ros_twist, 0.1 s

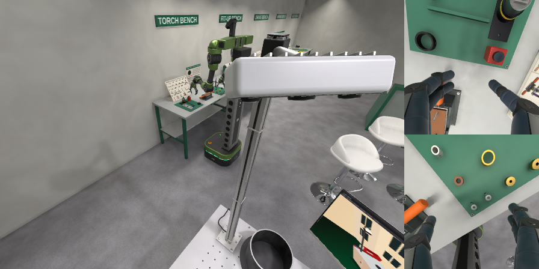R 409 -439 886, 0 0 -100, -50 -87 0, 126, tips 0 -75 146, 12 74 147, -12 74 147. L 562 25 901, -1 -1 -100, 99 11 -1, 61, tips 0 40 145, 12 -39 146, -12 -39 147. Base. Camera -1017 1737 1866, 51 -62 -59, -77 -64 1

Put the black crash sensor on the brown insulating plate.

right_twist: {linear: {x: 0.000, y: 0.000, z: 0.000}, angular: {x: 0.00, y: 0.00, z: 0.00}}
right_gripper: {position: 0.126}
right_thumb: {thumb_x: 0.000, thumb_y: 0.000, thumb_z: 0.000}
right_index: {index_x: 0.000, index_y: 0.000, index_z: 0.000}
right_middle: {middle_x: 0.000, middle_y: 0.000, middle_z: 0.000}
left_twist: {linear: {x: 0.086, y: 0.222, z: 0.001}, angular: {x: 0.02, y: 0.00, z: 0.16}}
left_gripper: {position: 0.062}
left_thumb: {thumb_x: 0.000, thumb_y: 0.000, thumb_z: 0.000}
left_index: {index_x: 0.000, index_y: 0.000, index_z: 0.000}
left_middle: {middle_x: 0.000, middle_y: 0.000, middle_z: 0.000}
cmd_vel: {linear: {x: 0.000, y: 0.000}, angular: {z: 0.00}}
